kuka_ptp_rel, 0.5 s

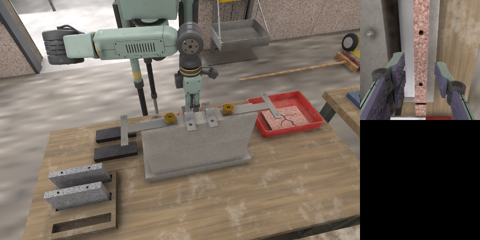R joints 42 111 -68 131 -61 92 -11, 503 165 178, 0 0 -100, -97 -26 0, 39. Torso joints 598. Base. Camera 1032 191 711, -66 -8 -75, -8 100 -4

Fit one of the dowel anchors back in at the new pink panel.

PTP_REL {A1 -6.41, A2 4.32, A3 8.28, A4 -14.14, A5 6.64, A6 10.72, A7 -1.00}
GRIP(15.9)
